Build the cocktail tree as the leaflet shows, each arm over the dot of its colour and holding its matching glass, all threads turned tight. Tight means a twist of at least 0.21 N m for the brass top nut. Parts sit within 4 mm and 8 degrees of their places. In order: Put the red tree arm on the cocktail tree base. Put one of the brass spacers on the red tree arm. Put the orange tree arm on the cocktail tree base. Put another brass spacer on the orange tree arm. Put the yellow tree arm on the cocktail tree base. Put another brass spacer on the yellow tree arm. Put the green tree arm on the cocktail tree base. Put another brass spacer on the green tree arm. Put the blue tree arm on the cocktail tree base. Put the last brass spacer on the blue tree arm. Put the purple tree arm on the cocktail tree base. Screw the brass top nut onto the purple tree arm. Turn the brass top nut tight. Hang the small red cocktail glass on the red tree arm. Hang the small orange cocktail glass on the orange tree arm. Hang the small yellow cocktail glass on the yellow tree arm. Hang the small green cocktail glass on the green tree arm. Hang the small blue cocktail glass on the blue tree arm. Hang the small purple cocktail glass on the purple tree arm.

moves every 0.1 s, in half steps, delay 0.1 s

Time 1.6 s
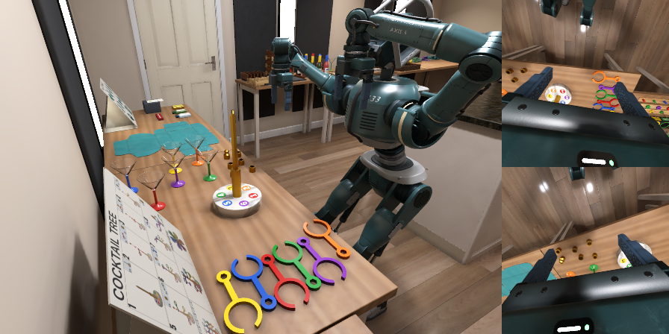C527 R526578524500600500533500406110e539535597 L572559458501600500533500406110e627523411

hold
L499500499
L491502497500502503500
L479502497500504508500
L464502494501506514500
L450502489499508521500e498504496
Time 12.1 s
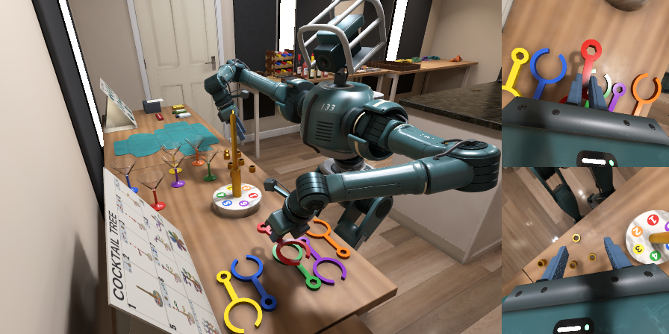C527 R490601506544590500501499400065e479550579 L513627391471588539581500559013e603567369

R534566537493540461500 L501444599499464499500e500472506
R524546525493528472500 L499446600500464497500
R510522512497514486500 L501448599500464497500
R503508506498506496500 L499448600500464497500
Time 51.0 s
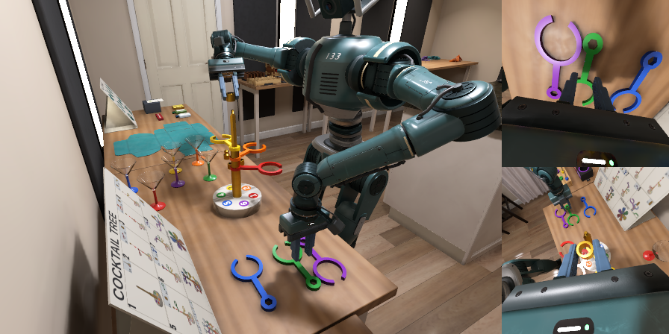C527 R483555465514571431402500480027e474525577 L529633380500600500410500455028e591539368

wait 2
R505500477 L499516501
R508502453 L497534503e490524502
R508506445 L497544503
R507508452 L497542500
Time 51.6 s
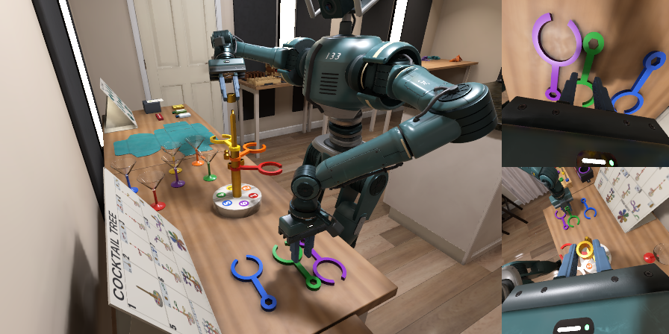C527 R483555462514571431402500480027e472524572 L528635381500600500411500455028e590541368

R506514473 L499532501
R503522491 L500524500500500500472
R501526499 L500512500
R500528500
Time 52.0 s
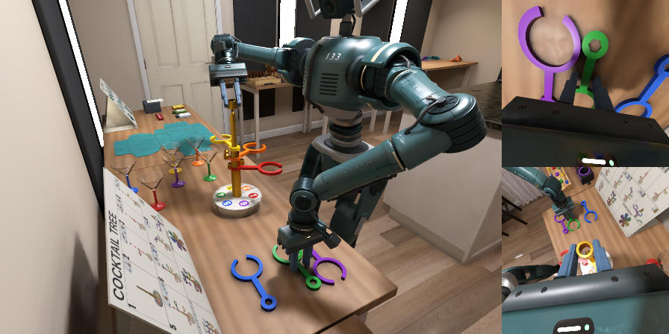C527 R484557454514571431402500480027e470525566 L528644381500600500411500455028e587545369

R500528500
R499528501
R499538501
R500552500
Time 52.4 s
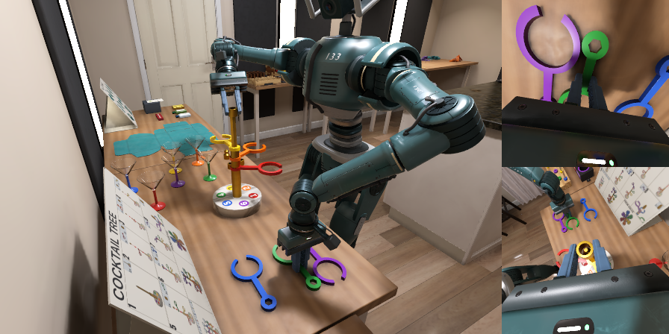C527 R484564454514571431402500480027e470527566 L528644381500600500410500455013e587545369

R500566500
R500574500
R500572500
R499564499
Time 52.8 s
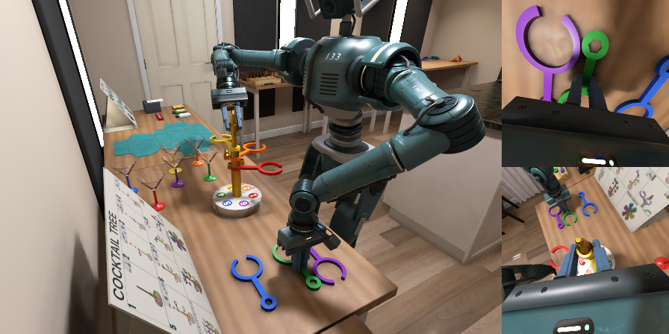C527 R485575454514571431402500480027e469533566 L528644381500600500410500455013e587545369

R499548499
R500532500e499508499
R501514501
hold
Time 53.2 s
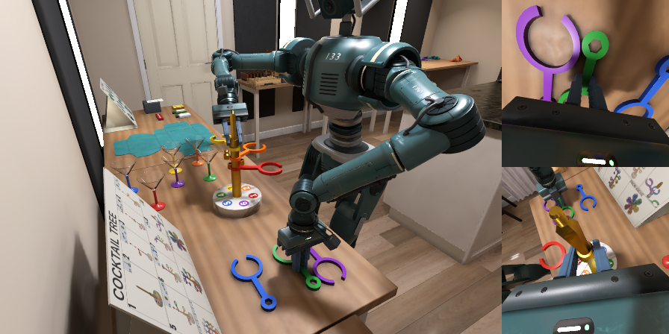C527 R484587453514571431402500480027e469538565 L528644381500600500411500455013e587545369

hold
hold
hold
R500500500500500500515
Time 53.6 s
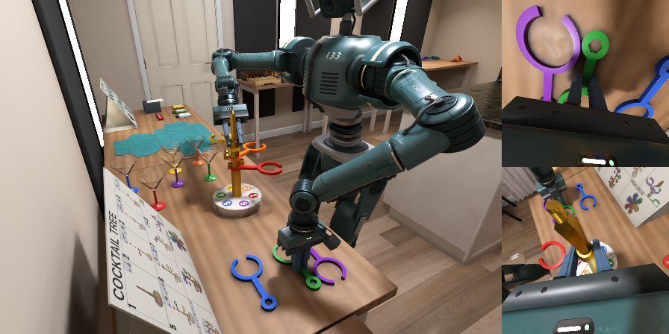C527 R485588454514571431402500480027e469538565 L528644381500600500410500455013e587545369

hold
hold
hold
R498492511 L499488501500502500500
